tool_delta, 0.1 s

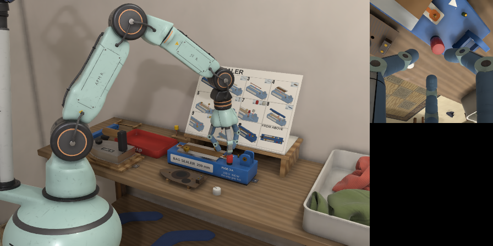R 144 535 1171, 11 99 -2, 92 -11 -37, 42, tips 0 -29 147, 25 14 146, -25 15 146. Base. Camera 665, 0 35 94, 100 1 0

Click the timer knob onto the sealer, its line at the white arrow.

R474497497503500466499t500500500i500500500m500500500 B500500500
